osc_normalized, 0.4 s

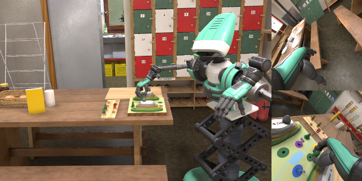R 439 -427 73, 6 -1 -100, 100 0 6, 13, tips 15 32 124, 24 59 126, 6 61 125, -11 43 56, -22 42 51. L 373 544 285, -1 0 -100, -100 0 1, 96, tips 15 12 123, 21 -106 124, 4 -106 125, -13 -107 122, -28 -104 102. Base. Camera 987 1407 693, -25 -92 -29, -96 27 -3

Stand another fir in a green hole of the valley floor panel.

[-0.006, 0.002, -0.013, 0.000, 0.000, 0.000, 0.99, 0.000, 0.000, 0.000, 0.000, 0.000, 0.000, 0.000, 0.000, 0.000, 0.000, 0.000, 0.000, 0.000, 0.000, 0.000, 0.000, 0.000, 0.000, 0.000, 0.000, 0.000, -1.00, 0.000, 0.000, 0.000, 0.000, 0.000, 0.000, 0.000, 0.000, 0.000, 0.000, 0.000, 0.000, 0.000, 0.000, 0.000, 0.000, 0.000, 0.000]
